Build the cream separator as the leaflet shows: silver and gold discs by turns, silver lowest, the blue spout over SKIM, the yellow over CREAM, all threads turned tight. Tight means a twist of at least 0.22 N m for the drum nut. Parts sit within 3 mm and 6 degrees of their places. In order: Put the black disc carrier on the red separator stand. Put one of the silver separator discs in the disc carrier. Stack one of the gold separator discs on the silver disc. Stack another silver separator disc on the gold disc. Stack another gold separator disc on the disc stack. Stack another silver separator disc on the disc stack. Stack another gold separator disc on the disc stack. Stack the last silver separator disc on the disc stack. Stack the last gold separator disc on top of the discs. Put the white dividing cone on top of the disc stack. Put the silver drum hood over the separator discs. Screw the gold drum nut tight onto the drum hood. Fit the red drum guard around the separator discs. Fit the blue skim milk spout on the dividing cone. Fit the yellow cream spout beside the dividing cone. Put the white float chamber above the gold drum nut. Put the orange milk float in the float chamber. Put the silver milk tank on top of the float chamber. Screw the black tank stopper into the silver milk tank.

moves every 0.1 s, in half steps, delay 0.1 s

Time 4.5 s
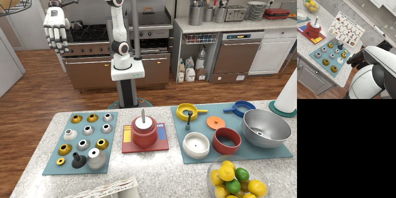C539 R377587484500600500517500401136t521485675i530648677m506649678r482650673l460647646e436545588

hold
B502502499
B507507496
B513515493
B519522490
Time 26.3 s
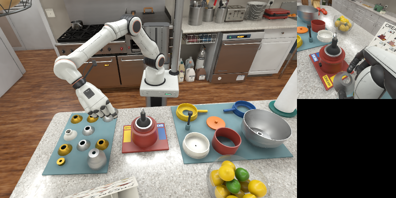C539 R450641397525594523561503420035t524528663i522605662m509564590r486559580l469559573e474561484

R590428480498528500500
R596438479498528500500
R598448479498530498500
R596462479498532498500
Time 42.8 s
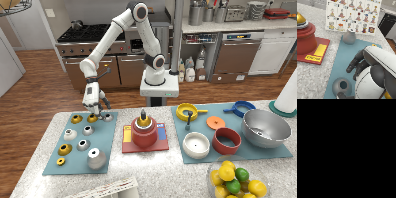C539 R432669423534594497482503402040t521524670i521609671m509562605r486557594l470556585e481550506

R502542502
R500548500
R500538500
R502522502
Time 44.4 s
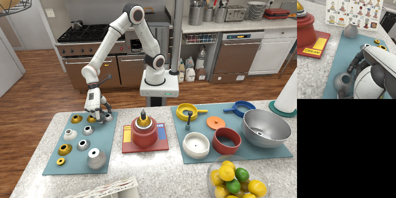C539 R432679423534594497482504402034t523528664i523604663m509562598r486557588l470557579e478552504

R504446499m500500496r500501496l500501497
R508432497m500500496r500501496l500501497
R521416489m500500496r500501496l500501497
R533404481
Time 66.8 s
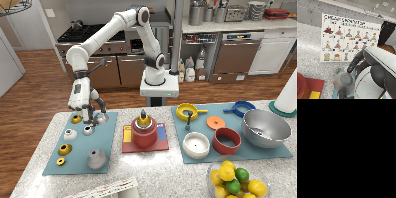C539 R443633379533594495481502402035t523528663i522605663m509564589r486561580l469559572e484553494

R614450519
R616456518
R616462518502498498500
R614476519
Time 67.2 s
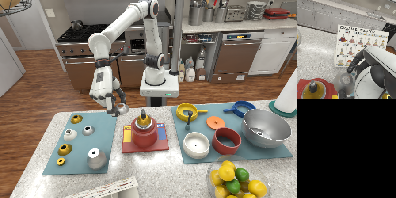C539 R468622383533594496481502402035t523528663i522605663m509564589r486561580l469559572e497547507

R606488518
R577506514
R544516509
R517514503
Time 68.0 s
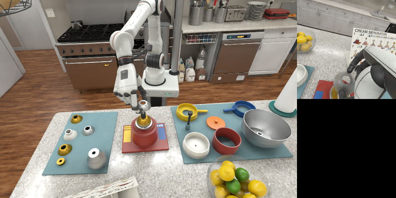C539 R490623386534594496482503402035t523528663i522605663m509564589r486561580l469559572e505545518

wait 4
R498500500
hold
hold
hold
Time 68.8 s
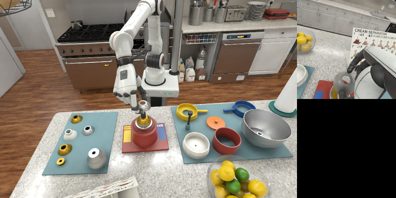C539 R489623386535594496482503402035t523528663i522605663m509564589r486561580l469559572e505545517

R498516502502500502500
R497538505504500501500
R498552502504500499500
R498552502
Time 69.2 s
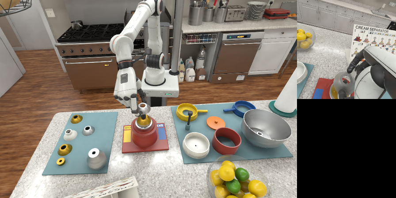C539 R489630387534594499482505402035t523528663i522605663m509564589r486561580l469559572e504545515

R500544502
R500536502
R500528502
R501528504
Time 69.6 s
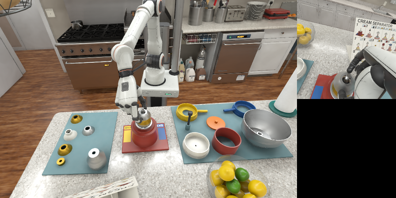C539 R489638387534594499482505402035t523528663i522605663m509564589r486561580l469559572e503546513

R498526502
R498524502
R500514502
R500504502
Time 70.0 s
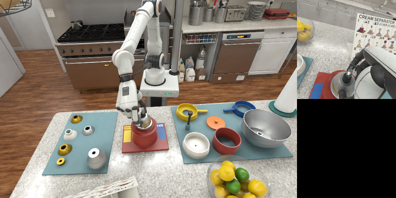C539 R489644387534594499482505402035t523528663i522605663m509564589r486561580l469559572e502546511

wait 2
Rt501513497i502488497
R500500502t501500500i500499500
R500502502t500499502i500501502
Rt499498504i499502504
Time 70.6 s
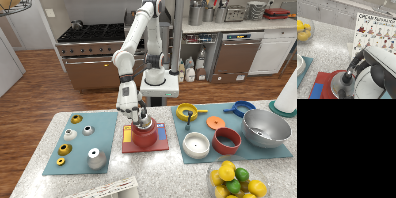C539 R489644387534594499482505402035t524528663i522605663m509564589r486561580l469559572e502546511

Rt499497505i499502505
R500496500t500499505i500502505
R500476502t499499503i500502504
R500454502t499500502
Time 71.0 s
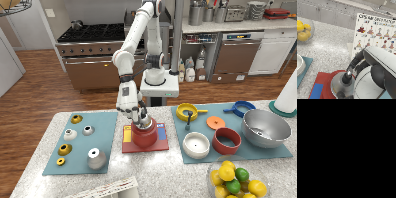C539 R489642387534594499482505402041t523525670i522609670m509564589r486561580l469559572e502546512

R500426502t499500500m500499505r500498503l501498503
R500408502m500498510r500496505l500498505
R500406502t500499499m500497511r500496506l501496505
R494422501m500500508r500499508l501498507
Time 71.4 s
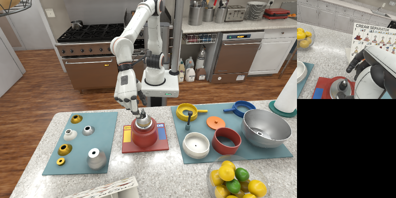C539 R489627387534594498482505402040t522525670i521609671m509562597r486558584l469557576e504545516

R465458495500506500500t499499499m500500506r500500506l500500505
R431498488500514500500r500501505l500501504
R408526484500516498500r500500503l501500503
R396536482500516500500r500500503l501500502
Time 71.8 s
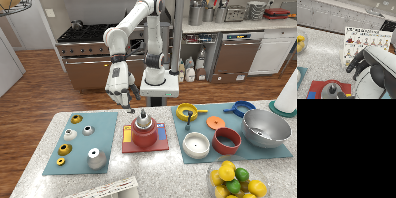C539 R476622384534594495474505404040t521524669i522609671m509562605r486558592l470556583e502546513

R390540483500516500500m500500501l501500501
R388542483498516500500
R388544483498516502500
R392544482498514502500
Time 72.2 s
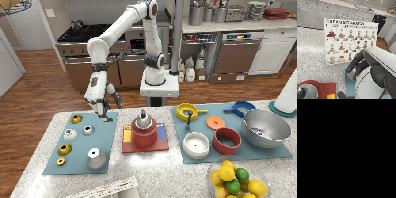C539 R455630380534594492464505407040t521524669i522609671m509562605r486557594l470556584e496548505

R392546482498514502500
R390546483496514503500
R392546484497514505500
R396550484498516502500
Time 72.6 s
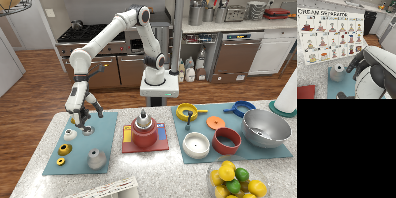C539 R431640376533594488456505411040t521524669i522609671m509562606r486557594l470556584e484553495

R396552482498516502500
R396554484497514505500
R399556485497516505500
R403558485498516502500
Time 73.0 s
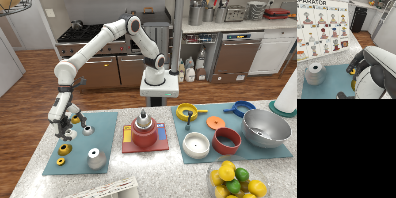C539 R407652372531594485447504416040t521524669i522609671m509562606r486557594l470556584e471562485

R410560484498516502500
R425562487497516505500
R450552494497512505500
R475538496497508505500
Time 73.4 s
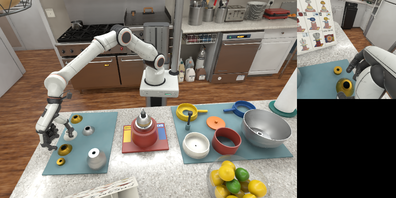C539 R388666369529594482438504422040t521524669i521609671m509562606r486557594l470556584e459574478

R493518497498506502500
R500504500498504502500
hold
hold
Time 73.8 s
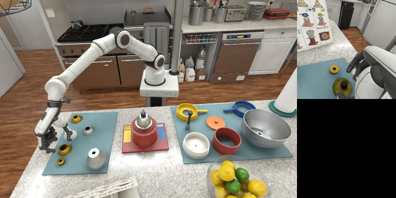C539 R386670368528594480435503424040t521524669i522609671m509562606r486557594l470556584e457577477

hold
hold
R504496501
R506494501
hold
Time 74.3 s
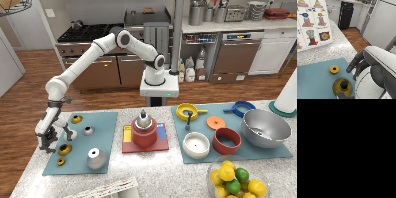C539 R387669368528594479435502424040t521524669i522609671m509562606r486557594l470556584e458576477

hold
hold
R499520504
R497540505
R498548502
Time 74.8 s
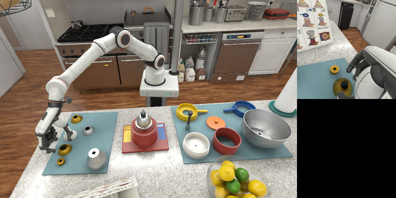C539 R386671368527594479435502424040t521524669i522609671m509562606r486557594l470556584e458577477

R500538502500500500500
R503522504
hold
hold
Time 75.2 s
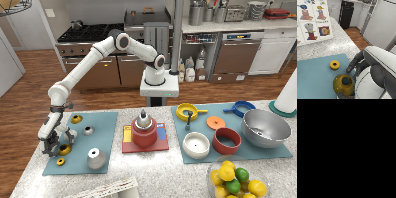C539 R386678368527594479435502424040t521524669i522608670m509562606r486557594l470556584e456579475

R505518503t500502497i499498495
R505524503t501505491i500496491
R503526504t501506491i501495491
R502522500t500505491i501497494
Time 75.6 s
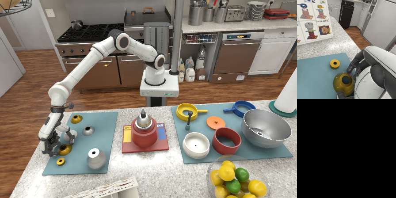C539 R386679368528594480435503424036t523526665i522605665m509562606r486557594l470556584e456580475

Rt497506501i500494501m500500498r500500498l500500499
R502510502t497506503i500492503m500500496r500500496l500500497
R502500502t497508502m500500496r500500496l500500497
R505492503t498509500i501492500m500500496r500501496l500501497
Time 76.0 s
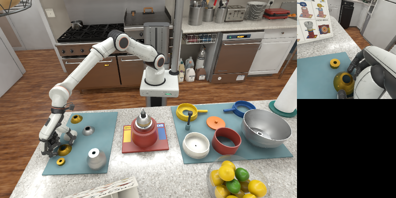C539 R386679368527594479435502424036t524526663i522605663m509562602r486557591l470556582e456580475

R505478503
R505460503t501510497i502490496m500500497r500501497l500501498
R510442502
R521430505t501512496i502489496m500500498l501500498
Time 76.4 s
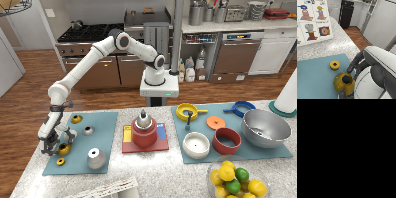C539 R386675368528594480435503424035t522527664i522605664m509562599r486558588l469557580e457578476

R544420509
R565416514t500513496i501487496m500501498r499500498
R579418516
R588426517t501515496i502486496m500500498r500501498l500500499
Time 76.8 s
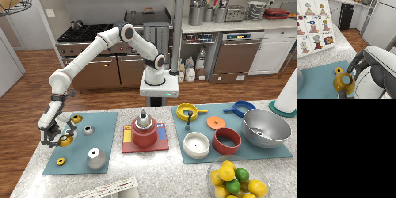C539 R395659370527594479435502424035t522527663i522605663m509562597r486558586l470557578e465568481

R596432517
R600438519t501516496i502484495m500500498l500501499
R600442519
R602446520t502518495i503483495r499501499l501501499
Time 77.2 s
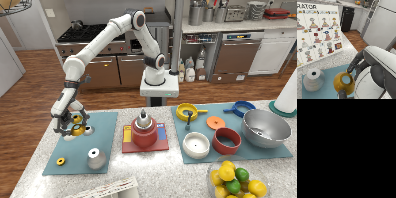C539 R415644373527594479435501424035t522527663i522605663m509562595r486559584l469557577e480556491

R604448520
R606452520t502520494i503482494m500501499r500500498l500500498
R608454520
R608458520t502521494i503480494m500500498r500501498
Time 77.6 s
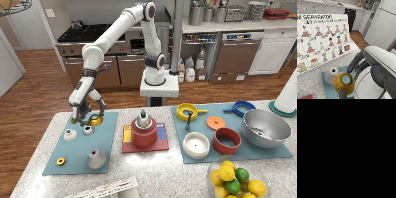C539 R437633377526594478435501424036t523527663i522605663m509563593r486560583l469558575e494548503

R609460522
R609464522t502522494i503479493m500500498l501501499
R611468521t502523493r500500499
R610474519t502524493i503478492
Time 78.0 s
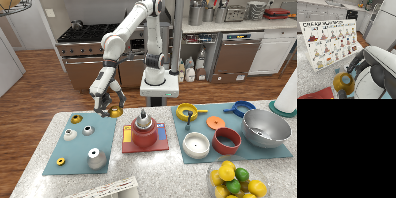C539 R464624382526594479435501424036t523527663i522605663m509563591r486560581l469559574e505545519

R606482520
R596492517t502525492i504477492m500501499r499501499l500500499
R569504514500498498500
R542514508
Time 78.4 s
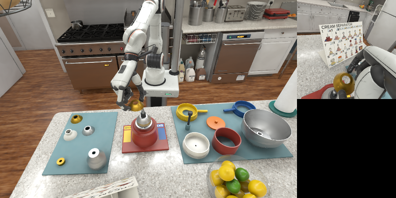C539 R484620385526594479435501424036t523527663i522605663m509564590r486560581l469559573e508545527

R519512503
hold
hold
R498500502
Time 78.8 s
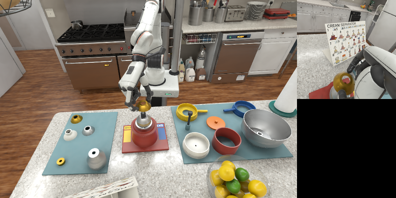C539 R490623386527594479435501424036t523527663i522605663m509564590r485561580l469559573e508545529

R498502502502500498500
R498516502504500497500
R496534503505500495500
R496548503
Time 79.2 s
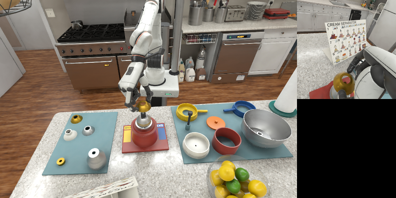C539 R490625387529594481435504424036t523527663i522605663m509564590r485561580l469559573e507545527

R498552502
R498546502
R498536502
R498528502
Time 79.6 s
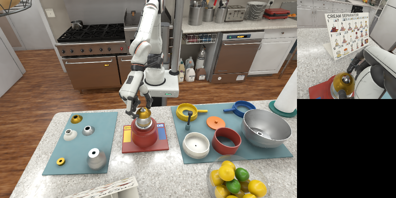C539 R489635387530594482436506424036t523527663i522605663m509564590r485561580l469559573e507545524

R500524502
R500524502
R500522502
R498514502
